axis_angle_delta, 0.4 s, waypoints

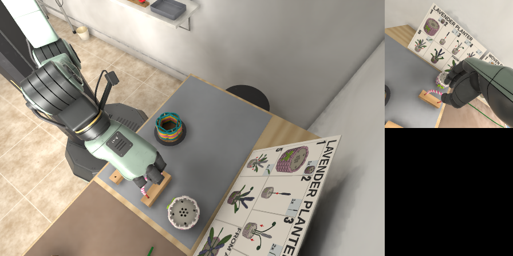R 600 -270 190, -3 1 -100, 98 -19 -3, 27, tips 20 33 149, 31 79 150, 8 79 150, -13 48 80. Camera 791 -397 700, -22 46 -86, 92 40 -2

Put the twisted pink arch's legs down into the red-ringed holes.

position: -0.1 0.0 -5.1; rotation: -0.09 0.97 -0.25 0.5; gripper: 2.6; thumb: 0.0 0.0 0.0; index: 0.0 0.0 0.1; middle: 0.0 0.0 0.0; ring: 0.0 0.0 0.0
